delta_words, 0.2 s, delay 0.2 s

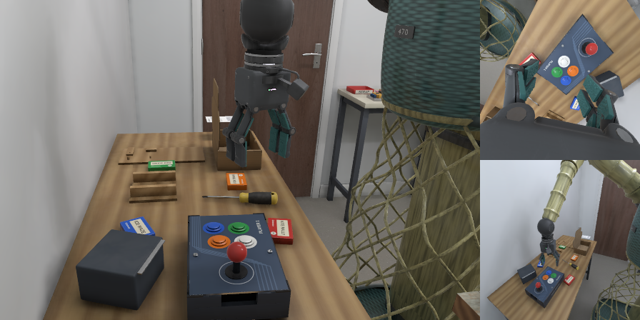R 41 245 636, 0 100 0, -85 0 -52, 80. Base. Camera 495, 1 38 92, 100 -3 0

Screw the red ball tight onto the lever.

done
